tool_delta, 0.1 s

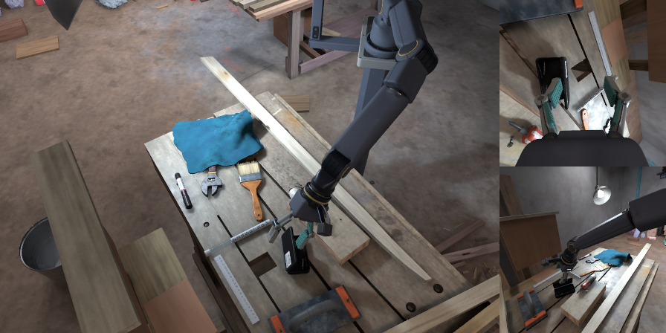R 37 842 463, -49 80 -34, -84 -54 -7, 72. Camera 940, -5 77 64, 100 6 0

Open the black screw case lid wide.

R498515505500500500500
